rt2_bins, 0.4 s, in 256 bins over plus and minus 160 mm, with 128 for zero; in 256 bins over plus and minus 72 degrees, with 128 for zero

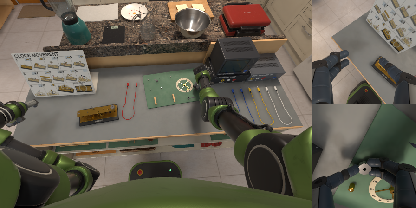R 669 -359 12, 0 0 -100, -65 76 0, 15, tips 0 -17 128, 12 15 130, -12 15 130. L 388 535 336, 39 38 -84, 70 -71 0, 67, tips 0 43 145, 12 -41 147, -12 -41 147. Base. Camera 96 -4 923, 44 -3 -90, -7 -100 0

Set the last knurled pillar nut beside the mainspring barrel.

0 128 128 135 128 128 128 255 128 128 128 128 128 128 128 128 128 128 128 128 128 128 128 121 128 128 128 128 128 128 128 128 128 128 128 128
